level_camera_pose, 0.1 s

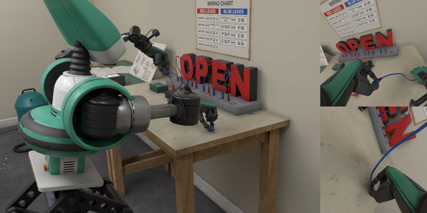R 187 561 1372, 32 91 -27, 65 0 76, 0, tips 15 37 124, 16 59 125, 7 44 64, -10 41 57, -21 41 52. L 2 331 1521, 24 95 -19, -61 0 -79, 0, tips 15 -36 124, 17 -57 125, 7 -45 62, -10 -43 56, -22 -41 51. Base. Camera 578, -2 31 95, 100 6 0
R547640593532591473565500576000t500500500i500500500m500500500r500500500l500500500 L501583630524595481439500421000t500500500i500500500m500500500r500500500l500500500 B500500500

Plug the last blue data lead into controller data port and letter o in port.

Rt502512496i502489496m500501498 L501583631524595481439500421000t502485495i502514494r500501500
